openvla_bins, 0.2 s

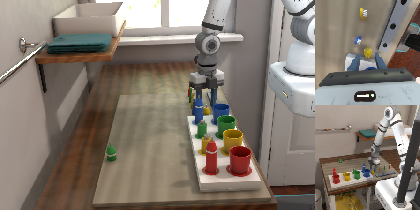R 173 0 1249, 3 92 40, 94 -17 31, 44. Base. Camera 570, -4 -92 -40

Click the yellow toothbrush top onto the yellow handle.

129 144 135 128 128 128 101 128 128 128
